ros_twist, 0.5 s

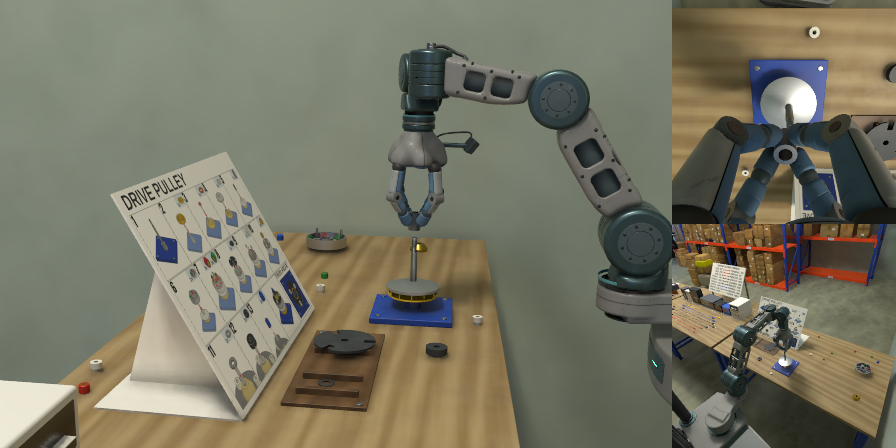R 600 -6 187, 1 0 -100, 61 79 0, 15, tips 0 -16 157, 17 0 157, 0 19 157, -17 0 157. Base. Camera 362 1422 473, 26 -94 -21, -96 -27 1

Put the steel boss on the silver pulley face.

twist: {linear: {x: 0.000, y: 0.005, z: 0.000}, angular: {x: 0.00, y: 0.00, z: 0.00}}
gripper: {position: 0.001}
thumb: {thumb_x: 0.000, thumb_y: 0.000, thumb_z: 0.000}
index: {index_x: 0.000, index_y: 0.000, index_z: 0.000}
middle: {middle_x: 0.000, middle_y: 0.000, middle_z: 0.000}
ring: {ring_x: 0.000, ring_y: 0.000, ring_z: 0.000}
cmd_vel: {linear: {x: 0.000, y: 0.000}, angular: {z: 0.000}}
